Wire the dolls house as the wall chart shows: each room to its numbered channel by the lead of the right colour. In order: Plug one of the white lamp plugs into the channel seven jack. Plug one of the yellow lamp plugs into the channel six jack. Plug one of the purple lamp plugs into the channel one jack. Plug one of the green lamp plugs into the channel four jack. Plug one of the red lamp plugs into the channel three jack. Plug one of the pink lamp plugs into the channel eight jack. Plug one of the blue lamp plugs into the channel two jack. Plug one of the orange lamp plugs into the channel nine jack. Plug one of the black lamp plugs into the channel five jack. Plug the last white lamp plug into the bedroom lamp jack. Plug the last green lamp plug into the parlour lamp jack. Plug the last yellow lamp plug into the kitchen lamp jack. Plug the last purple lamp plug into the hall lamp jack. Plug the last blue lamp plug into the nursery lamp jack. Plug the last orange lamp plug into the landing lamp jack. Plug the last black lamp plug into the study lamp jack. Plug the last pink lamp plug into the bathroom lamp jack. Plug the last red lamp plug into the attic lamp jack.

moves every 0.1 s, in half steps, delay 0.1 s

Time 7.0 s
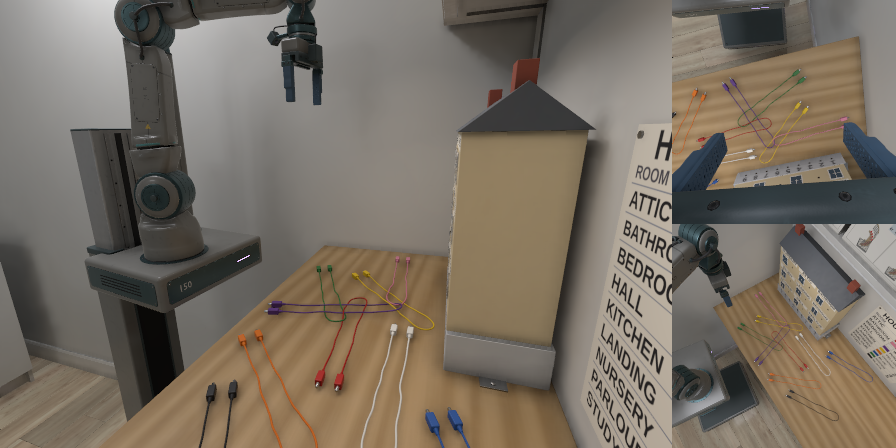C515 R481482466500600500545500589110e394439460

hold
B496500500
B487500500
B473500500
B459500500
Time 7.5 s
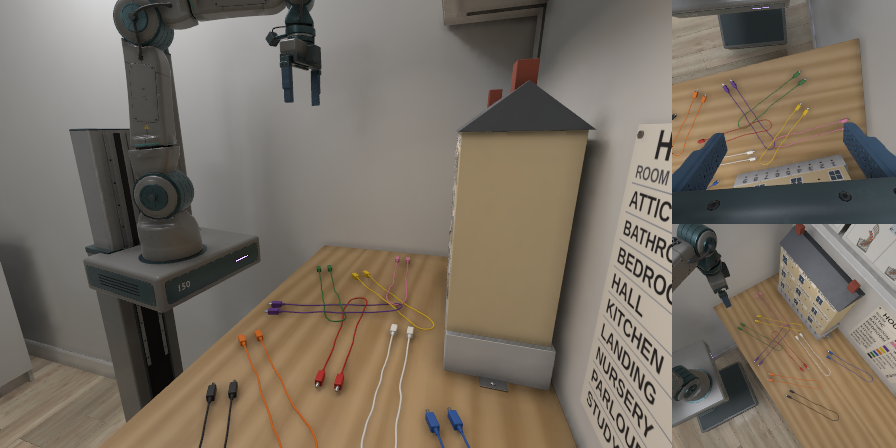C515 R478482467500600500545500589110e392439461

B448500500
B440500499
B435500499
B433500499
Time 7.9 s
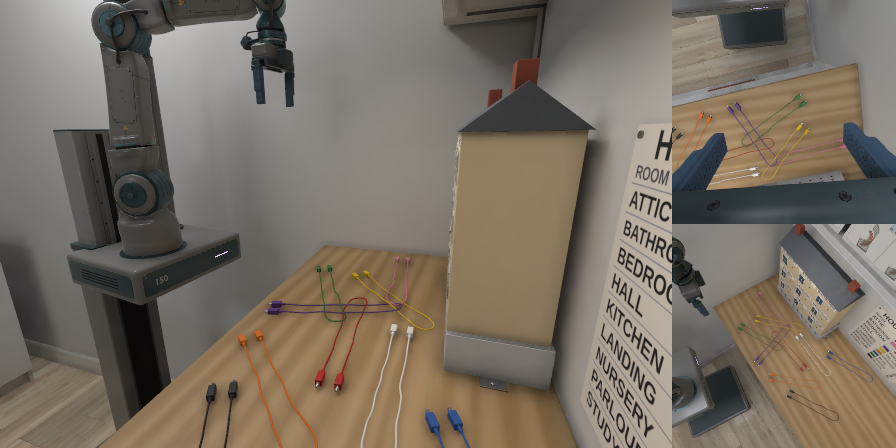C515 R459482476500600500545500589110e375439470

B435500499
B439500499
B446500499
B456500500
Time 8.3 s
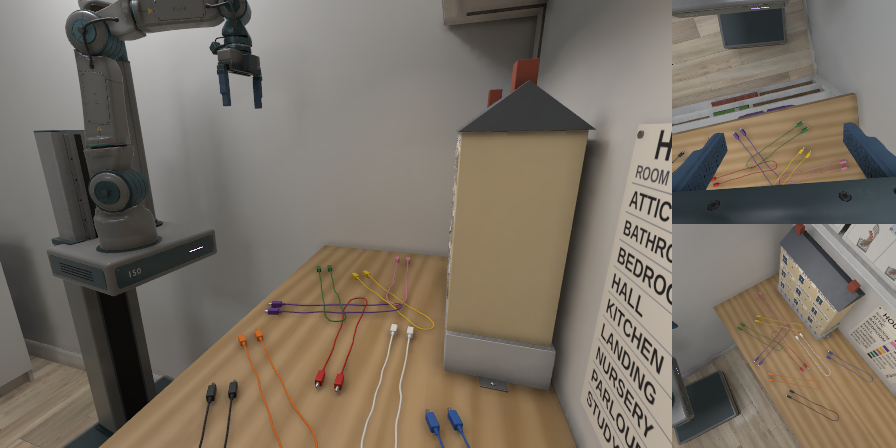C515 R435482488501600500545500589110e351439482

B469500500
B483500500
B496500497
B504500490
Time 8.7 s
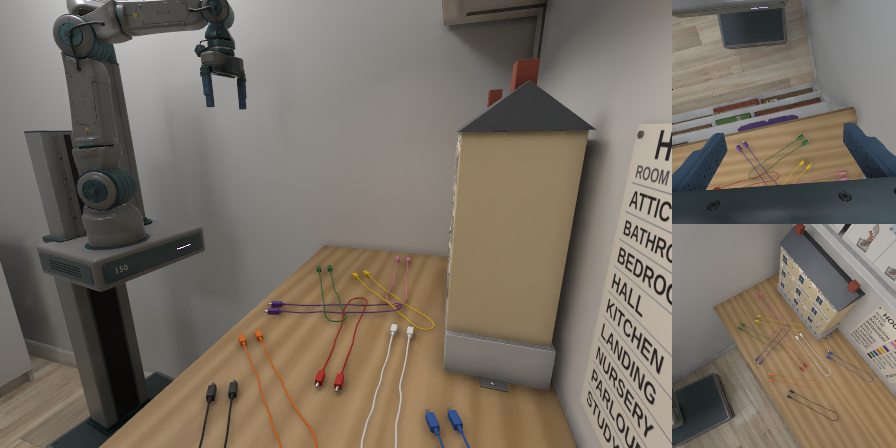C515 R424482493501600500545500589110e339439488

B509500479
R500500498 B513500466
B518499454
R502500496 B521499444
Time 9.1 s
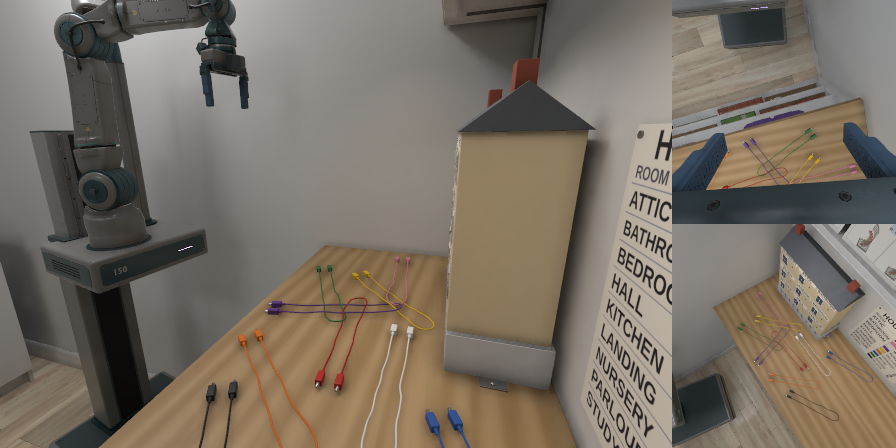C515 R428482485501600500551500586110e341439486

B524499436
B527498430
B529498423
B531498419
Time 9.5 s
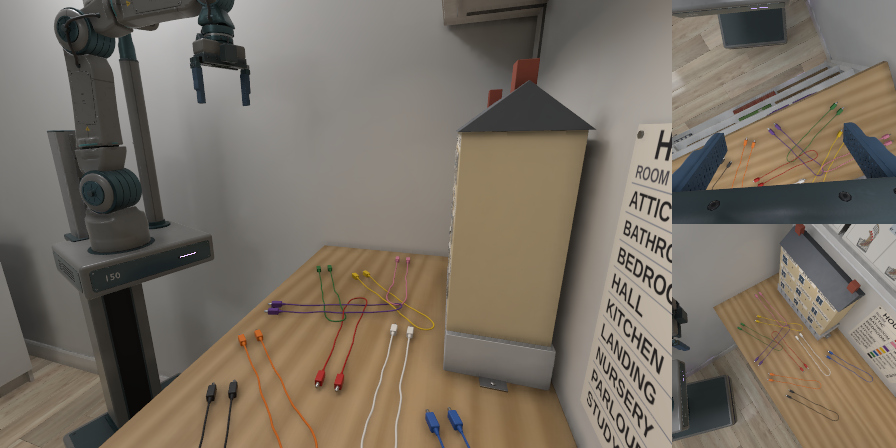C515 R433482460500600499566500575110e347439478

R500500498 B532498418
B532497416
B532497415
B531497419
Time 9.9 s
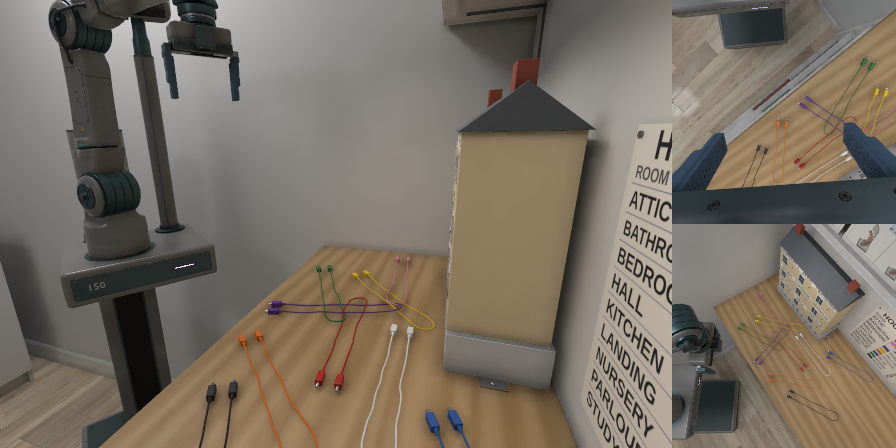C515 R433482427500600500582500557110e354439465

B529498426
B527498432
B524498438
B521498446
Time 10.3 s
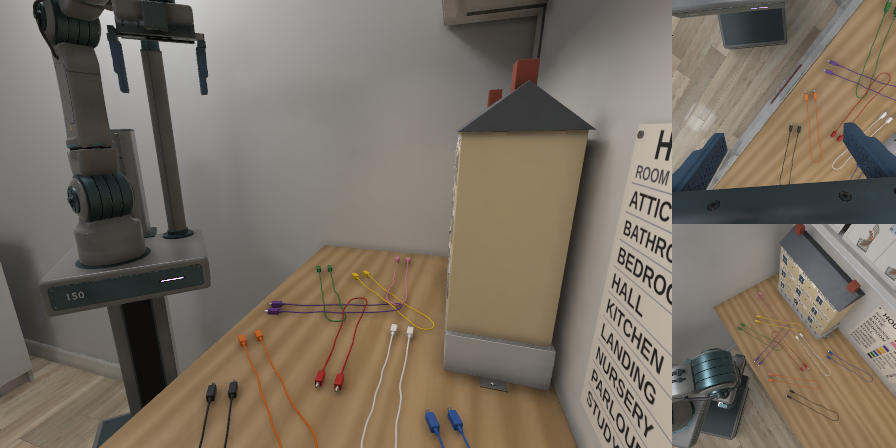C515 R426482399500600500592500539110e357439452

B517499457
B512499469
R500500504 B508499480
B504499490
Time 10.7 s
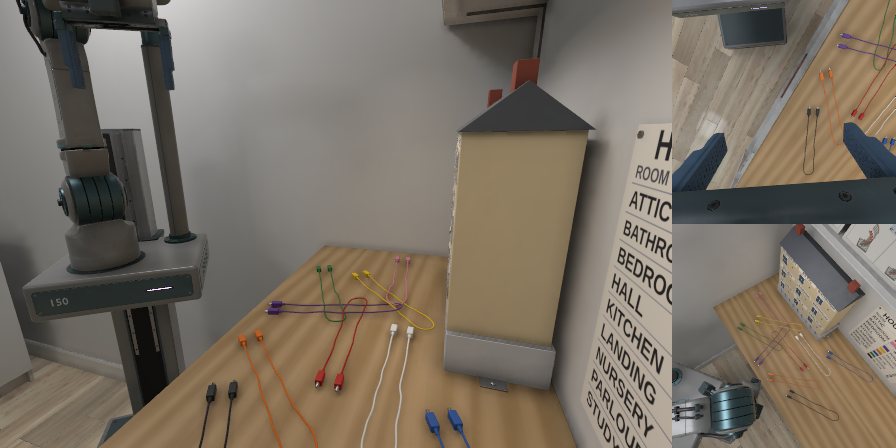C515 R420482384500600500596500528110e357439444

B502499502
B503499513
B507500524
R502500500 B511500535
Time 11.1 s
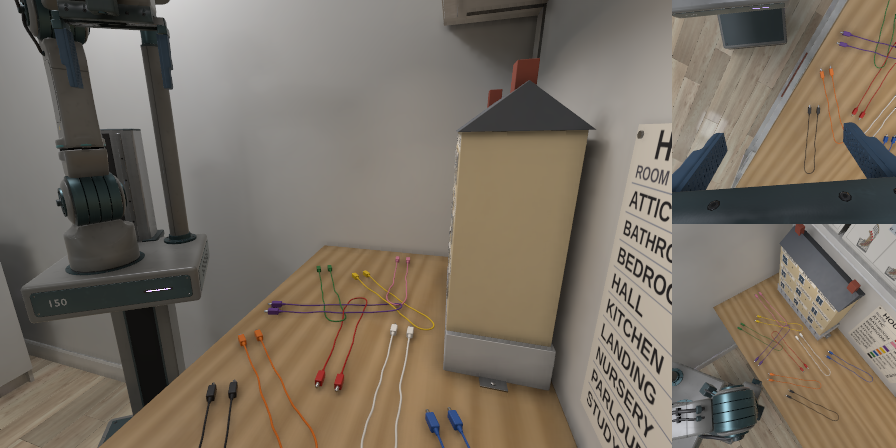C515 R421482384500600499596500529110e357439443

B514500545
B517500555
B520501564
R502500500 B522501572
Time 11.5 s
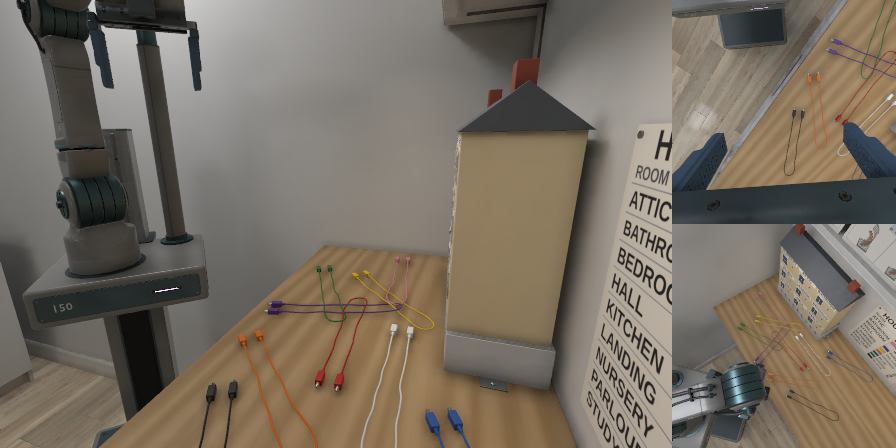C515 R432482388500600499591500540110e361439439

B524501579
B526502583
B527502589
B527502591
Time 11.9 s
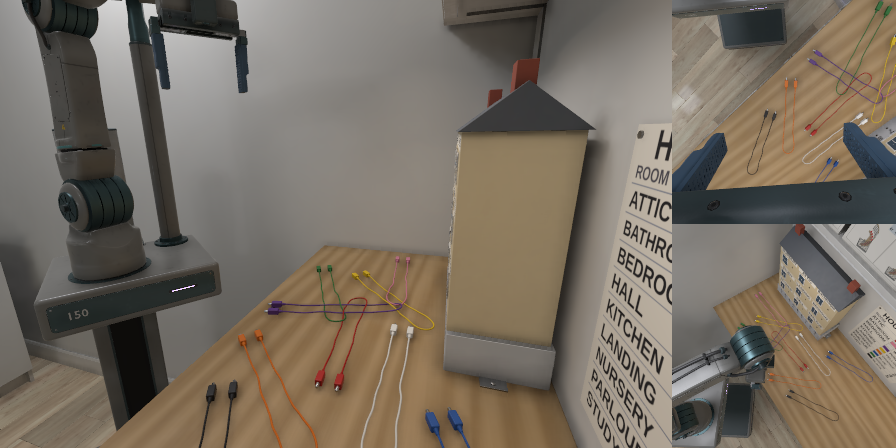C515 R449482397500600500581500559110e368439432

B528502591
B528503591
B527503590
B526503586
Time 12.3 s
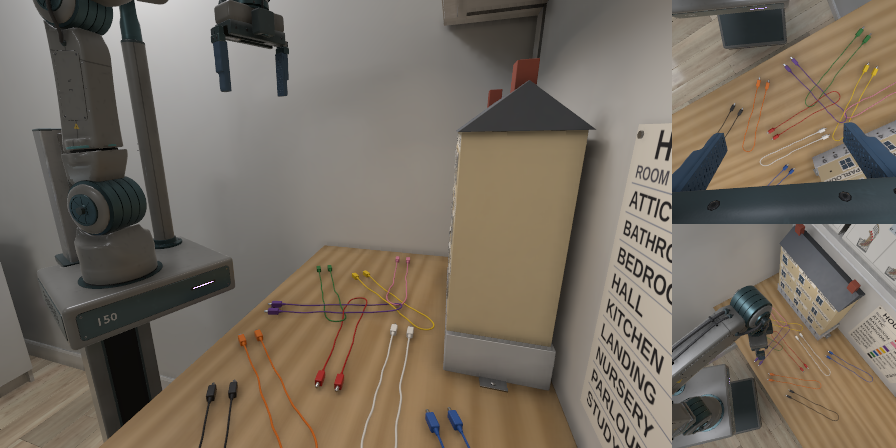C515 R466482413500600500564500577110e379439427

B525502579
B523502573
B521502566
B519502558
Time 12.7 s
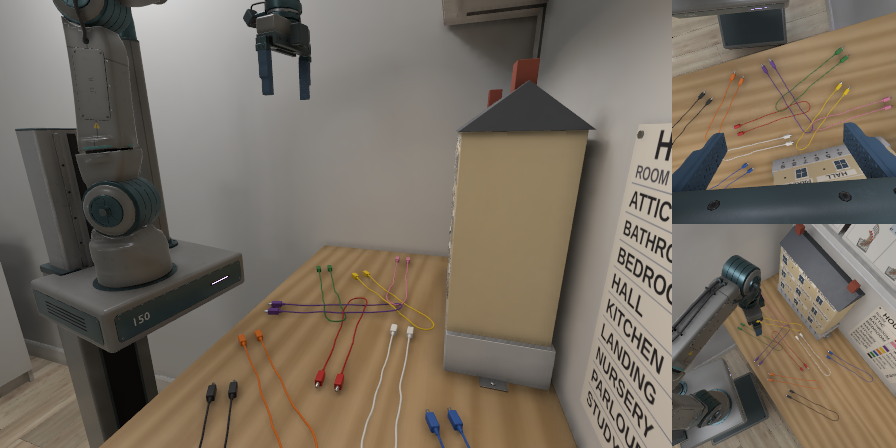C515 R477482430500600500546500589110e389439425

B516501548
R500500498 B512501538
B509501528
B506501518
